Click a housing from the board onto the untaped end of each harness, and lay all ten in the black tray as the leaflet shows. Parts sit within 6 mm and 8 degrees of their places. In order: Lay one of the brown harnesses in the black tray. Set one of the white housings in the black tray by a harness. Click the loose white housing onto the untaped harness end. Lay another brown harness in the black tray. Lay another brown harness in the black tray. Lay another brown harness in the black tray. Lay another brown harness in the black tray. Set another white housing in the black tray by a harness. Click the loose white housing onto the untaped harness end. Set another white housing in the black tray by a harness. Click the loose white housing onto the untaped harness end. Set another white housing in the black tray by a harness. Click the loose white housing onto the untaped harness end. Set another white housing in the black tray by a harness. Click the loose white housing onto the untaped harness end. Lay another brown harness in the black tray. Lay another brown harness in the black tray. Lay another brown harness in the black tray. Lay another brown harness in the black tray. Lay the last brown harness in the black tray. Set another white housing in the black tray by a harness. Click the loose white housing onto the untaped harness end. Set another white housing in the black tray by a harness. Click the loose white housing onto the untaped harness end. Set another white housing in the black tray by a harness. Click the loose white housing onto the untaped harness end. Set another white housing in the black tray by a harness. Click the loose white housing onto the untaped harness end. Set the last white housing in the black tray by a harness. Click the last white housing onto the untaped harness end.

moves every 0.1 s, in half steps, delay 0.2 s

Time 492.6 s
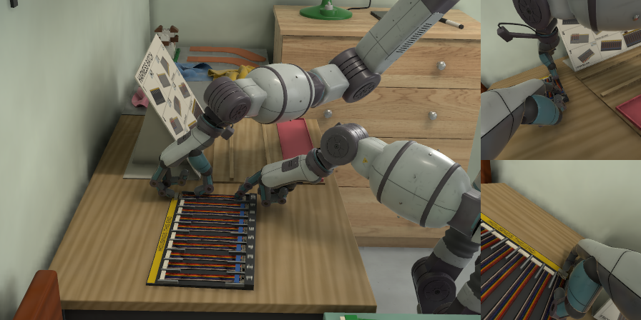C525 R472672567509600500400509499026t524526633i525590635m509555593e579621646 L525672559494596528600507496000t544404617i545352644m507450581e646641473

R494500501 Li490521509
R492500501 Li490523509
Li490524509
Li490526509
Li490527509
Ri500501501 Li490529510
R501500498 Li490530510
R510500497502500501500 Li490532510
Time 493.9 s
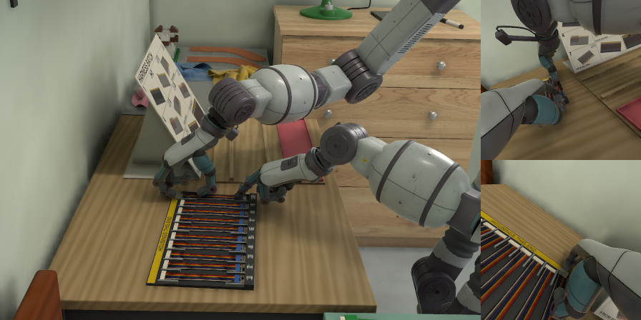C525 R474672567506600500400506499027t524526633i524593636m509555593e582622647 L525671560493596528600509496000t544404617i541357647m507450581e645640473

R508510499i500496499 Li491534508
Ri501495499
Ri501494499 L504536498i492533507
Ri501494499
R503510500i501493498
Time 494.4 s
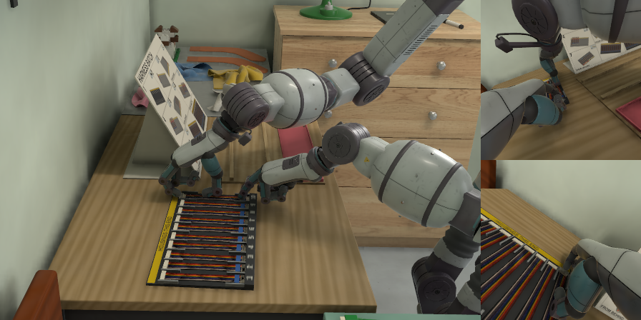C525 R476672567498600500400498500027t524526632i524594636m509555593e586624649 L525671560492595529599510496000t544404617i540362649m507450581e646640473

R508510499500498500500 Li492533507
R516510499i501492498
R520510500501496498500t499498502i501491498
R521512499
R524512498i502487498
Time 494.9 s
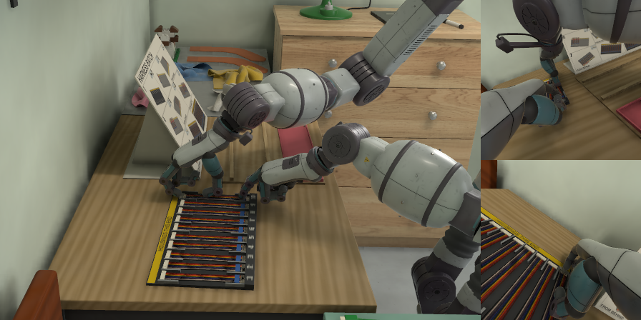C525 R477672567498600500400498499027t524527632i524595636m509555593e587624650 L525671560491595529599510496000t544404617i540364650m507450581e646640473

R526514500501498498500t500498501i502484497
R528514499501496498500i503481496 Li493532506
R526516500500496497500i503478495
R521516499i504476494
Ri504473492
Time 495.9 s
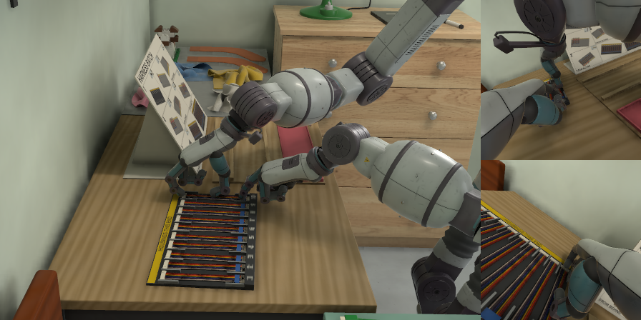C525 R481671567497600500400497496033t524525634i523602637m509555593e589625652 L524671560491595529599510496000t544404617i540364650m507450581e647640473

R500516500501500496500t501507499m500500496e494496501
R503516500501500493500m500500496
R503512500500500490500i502484497m500500496 Li493531506
R501510498500500487500t500491500i501495498m500500503
R493510499501502486500t499490500i501495497m500500507
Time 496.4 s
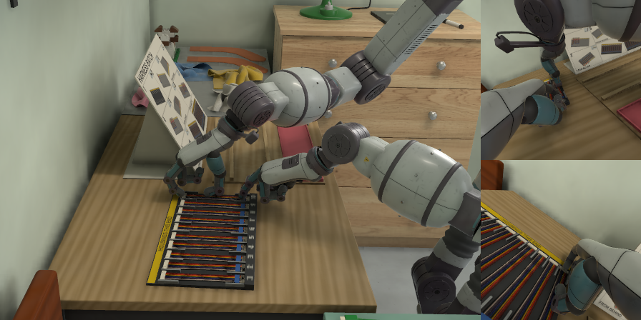C525 R479671567498600500400498496021t525534633i524597637m509554586e588624652 L524670560491595529599510496000t544404617i540364650m507450581e646640473

R477506500501504483500i501494497
R467502500501506483500
R476500499t500499500i500496500
R490502500i500500501
Ri499502501
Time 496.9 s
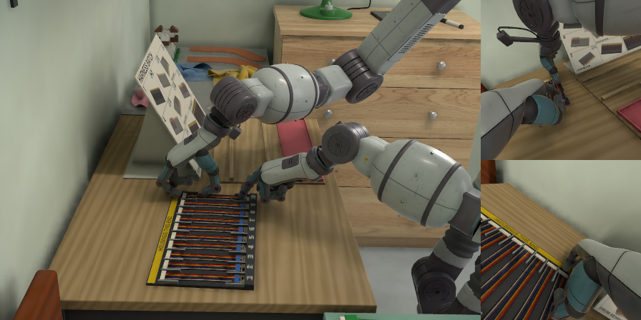C525 R475671567510599500401510499027t524524633i525590634m509554592e580621647 L524670559492595529599510496000t544404617i540365650m507450581e646641473

Ri500502501
hold
Li493530506
R500508500
R500510500
R500510500
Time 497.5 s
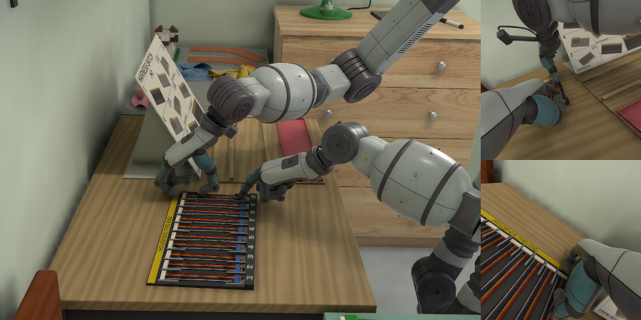C525 R475671567510599500401510499028t524524633i525592635m509554592e580621647 L524670559492595528599510496000t544404617i540365650m507450581e646641473

hold
Ri499501500 Li493529506
hold
R497502500502500501500 L506534499
R492482501499500507500 L500520500e461502505
R488456499500500510500t500497505i499503505 L493500502
R497426490499500507500t496494510i498506510 L493482502
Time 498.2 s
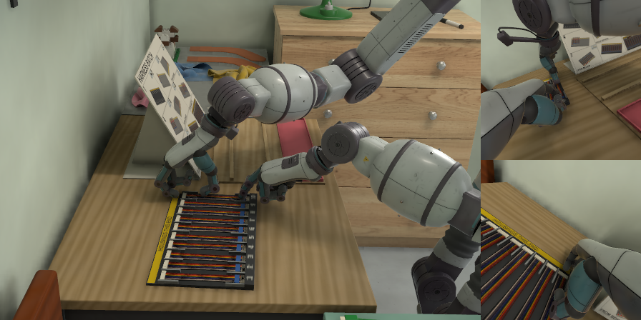C525 R475672567510600500400510499029t524524633i524592635m509554592e581622647 L524670559492596528599510496000t544404617i540365650m507450581e646641473

R511408483t497493513i497508513e481484505 L498470496495500484500i494524504
R520402480t497495510i498505509e476480504 L508466473491500488500i497515502
R519410482t497498505 L516468449491500493500i499505500
R514436485 L522484429488500496500i503486498
R510464490t500501499 L527500417485500496500t500499499i504482497
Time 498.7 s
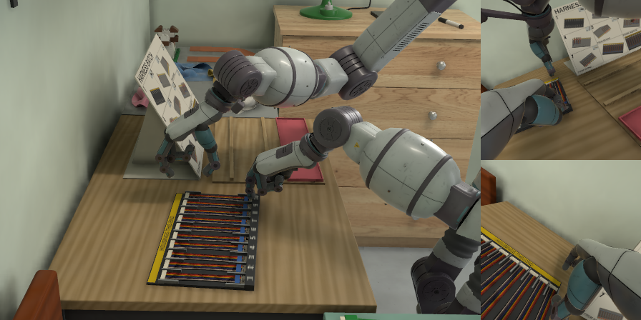C525 R475652564504600500400504499041t521516647i521601649m509554592e578619649 L524664558499597525600502496000t544405618i533392656m507450581e639641472

R505484496t502499500 L527504412484500498500i505481497
R502492497 L529502414484500498500i504486496
R501500498 L529502414486500499500i503489496e527466430
R503502500t501499500 L529502414486500499500
R503504500 L529502411484500501500i501497499
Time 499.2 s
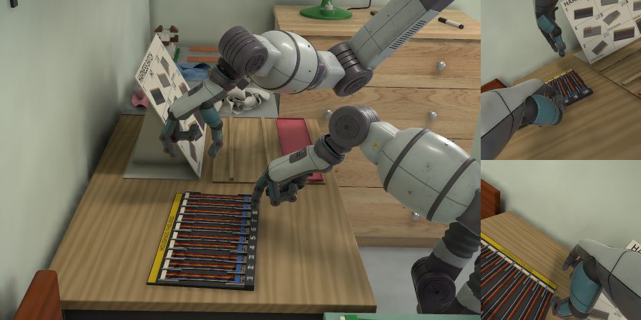C525 R477641562504600500400504499041t521516648i521601649m509554592e575617648 L530661536500599513600501496000t544404617i538371652m507450581e645635458

L527508420486500499500
L520524442488500499500
L510536467
L500540490
L492530501
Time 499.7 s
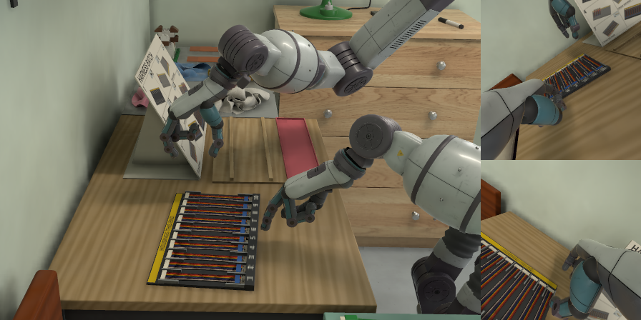C525 R478641562504600500400504499042t522515648i521601649m509554592e574617647 L537663516499600501600501496000t544404617i540364650m507450581e653626442

L484518508
L478508508
L475504509
L475502509
L475502509i501496498
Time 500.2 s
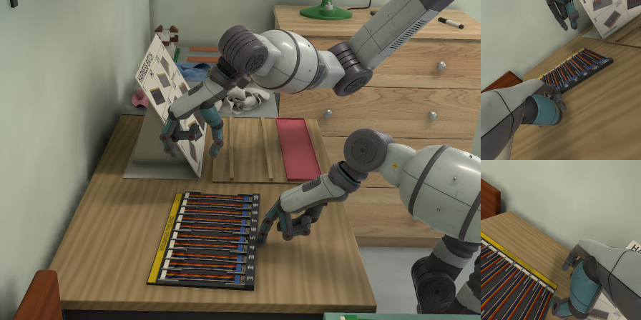C525 R478641562505600500400505499042t522515648i521601649m509554592e574617647 L534669515500600500600500496000t544404617i540366651m507450581e652627444

L475502509
L479502507i501495498
L482500507
L489500504
L493502502i501495498
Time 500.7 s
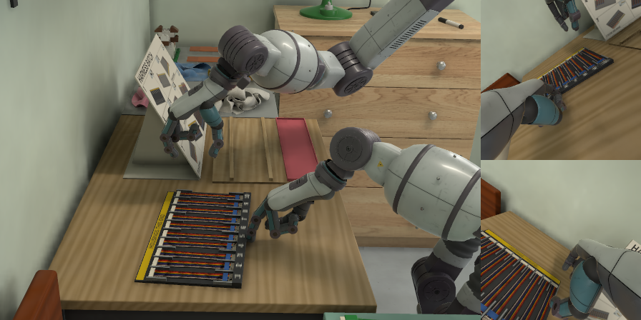C525 R478641562505600500400505499042t522515648i521601649m509554592e574617647 L528669517500600500600500496000t544404617i540366650m507450581e646629447

L496502502
hold
hold
hold
Li501495499
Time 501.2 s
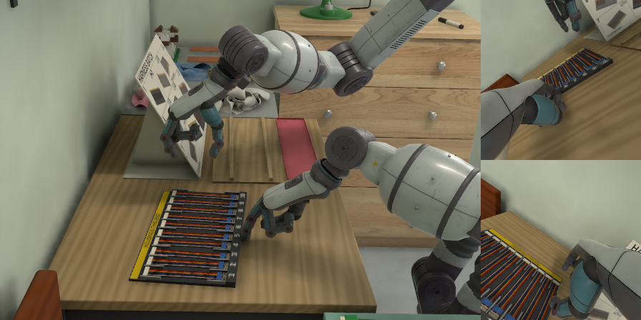C525 R478641562505600500400505499042t522515648i521601649m509554592e575617647 L526669518500600500600500496000t544404617i540364650m507450581e645630448

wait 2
Li502494497
Li502495497
R500498500 Li502494497
R502496501 Li501497498
Li500498499
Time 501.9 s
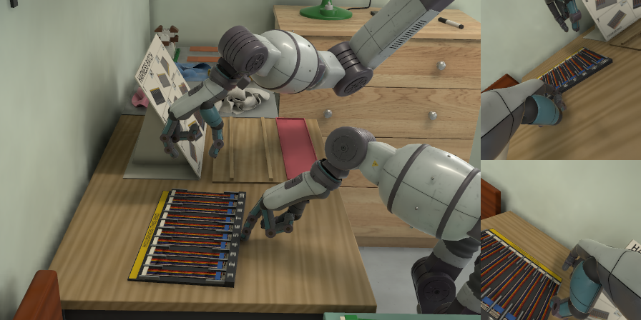C525 R478641562505600500400505499042t522515648i521601649m509554592e575617647 L526669518500600500600500496000t544404617i541362649m507450581e645630448

Li500499499
Li499500500
hold
L506498499
L518496499i500501500
L527484498i500502501e512492484
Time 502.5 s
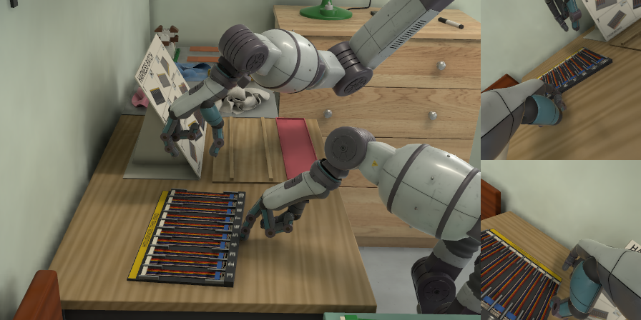C525 R478640562505600500400505499042t522515648i521601649m509554592e575617648 L526669518500600500600500496000t544404617i540362649m507450581e645630448

L525460497e506490479
L523440493e500488480
L526426490
L531424486
L535420484
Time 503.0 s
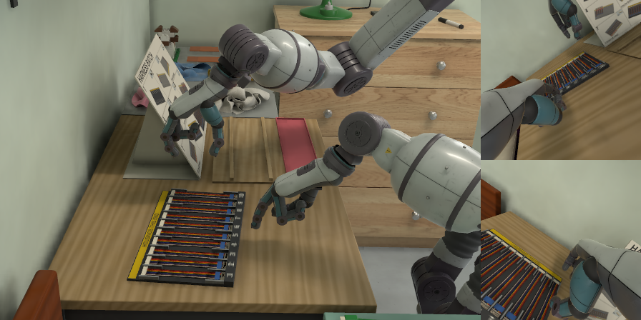C525 R478640562505600500400505499042t522515648i521601649m509554592e574617648 L533657516499600501600501496000t544404617i540364650m507450581e647627443

L532428485
L524446488
L515468491
L508482496
L504490498
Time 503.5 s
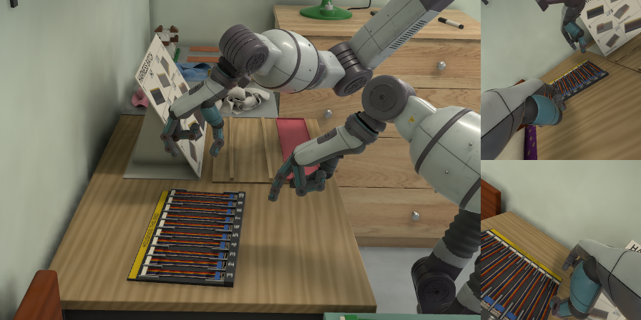C525 R478640562505600500400505499042t522515648i521601649m509554592e574617648 L540642513499600501600501496000t544404617i540364650m507450581e648624438

L503494500
hold
hold
hold
hold
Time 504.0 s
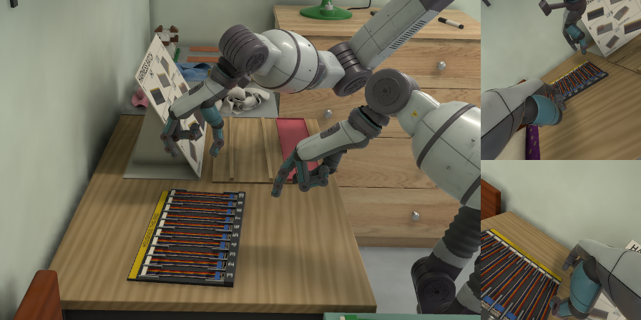C525 R478641562505600500400505499042t522515648i521601649m509554592e574617648 L541640513500600500600500496000t544404617i540364650m507450581e648624438

hold
hold
hold
hold
hold
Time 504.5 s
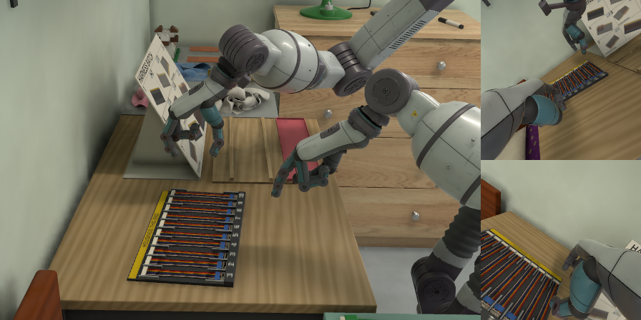C525 R478641562505600500400505499042t522515648i521601649m509554592e574617648 L541640513500600500600500496000t544404617i540364650m507450581e648624438

done
